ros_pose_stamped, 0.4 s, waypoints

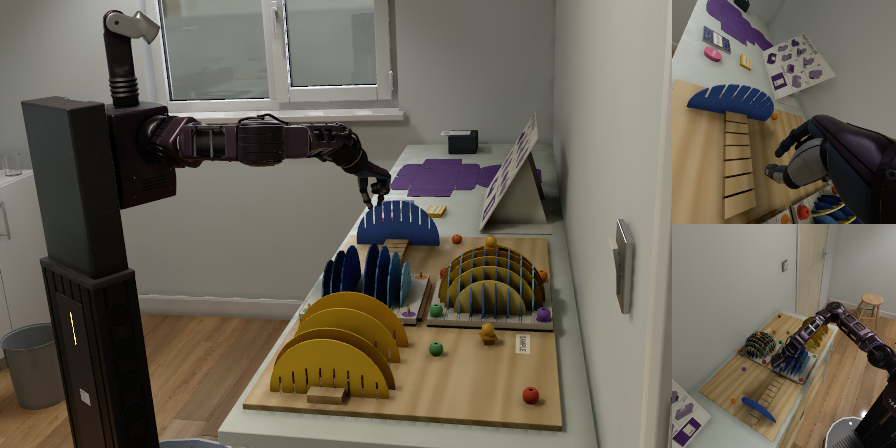R 426 -430 176, 6 -7 -100, 99 -16 7, 4, tips 18 26 105, 17 51 105, 5 33 54, -8 32 49, -18 32 46. Base. Camera -858 -1655 683, 65 70 -30, 72 -70 -6
pose: {position: {x: 0.4260, y: -0.4296, z: 0.1758}, orientation: {x: 0.761, y: 0.648, z: 0.001, w: 0.044}}
gripper: {position: 0.0035}
thumb: {thumb_x: 0.0184, thumb_y: 0.0263, thumb_z: 0.1048}
index: {index_x: 0.0174, index_y: 0.0515, index_z: 0.1052}
middle: {middle_x: 0.0046, middle_y: 0.0334, middle_z: 0.0536}
ring: {ring_x: -0.0081, ring_y: 0.0318, ring_z: 0.0493}
little: {little_x: -0.0180, little_y: 0.0319, little_z: 0.0461}
base: {forward: 0.0000, left: 0.0000, turn_left: 0.000}

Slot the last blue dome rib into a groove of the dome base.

pose: {position: {x: 0.5292, y: -0.3813, z: 0.1607}, orientation: {x: 0.589, y: 0.808, z: -0.001, w: 0.018}}
gripper: {position: 0.0028}
thumb: {thumb_x: 0.0191, thumb_y: 0.0268, thumb_z: 0.1047}
index: {index_x: 0.0173, index_y: 0.0516, index_z: 0.1055}
middle: {middle_x: 0.0047, middle_y: 0.0334, middle_z: 0.0535}
ring: {ring_x: -0.0081, ring_y: 0.0321, ring_z: 0.0491}
little: {little_x: -0.0178, little_y: 0.0320, little_z: 0.0461}
